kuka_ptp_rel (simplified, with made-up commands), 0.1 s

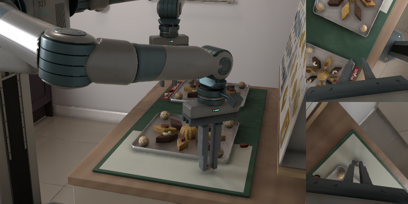R joints 84 36 -94 87 -94 82 -77, 673 -220 30, 1 0 -100, -78 -62 -1, 17. L joints 98 48 -104 133 88 -81 27, 448 209 94, 0 0 -100, -84 -54 0, 34. Torso joints 662. Base. Camera 815 -1119 518, -29 90 -34, 95 31 0

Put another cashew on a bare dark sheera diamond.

R: PTP_REL {A1 0.75, A2 -0.93, A3 0.39, A4 1.15, A5 0.42, A6 0.84, A7 1.03}
R: GRIP(14.5)
